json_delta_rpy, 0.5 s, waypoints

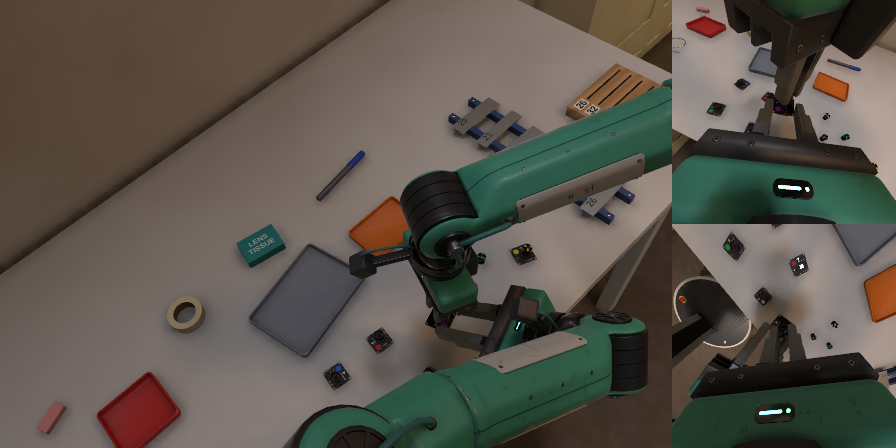R 613 -46 135, -2 2 -100, 95 -31 -2, 13. L 592 -52 115, 83 33 -46, 37 -93 0, 31. Camera 360 204 870, 51 -26 -82, -62 -77 -13

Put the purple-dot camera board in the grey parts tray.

{"right": {"position": {"x": -1.1, "y": -0.7, "z": -0.1}, "rotation": {"roll": -0.9, "pitch": 0.7, "yaw": -49.9}, "grip": 0.11}, "left": {"position": {"x": 0.2, "y": -0.1, "z": -0.1}, "grip": 0.19}}
